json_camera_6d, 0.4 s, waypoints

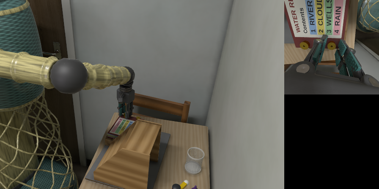R -89 98 1426, -4 84 55, -83 -33 45, 32. Camera 974, 5 -84 -55
{"arm": {"position": [-0.089, 0.098, 1.426], "rotation": [-0.558, 0.435, -0.707, -0.829, -0.335, 0.448], "gripper": 0.032}}

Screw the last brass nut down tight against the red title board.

{"arm": {"position": [-0.089, 0.097, 1.425], "rotation": [-0.627, 0.404, -0.666, -0.778, -0.371, 0.507], "gripper": 0.000}}
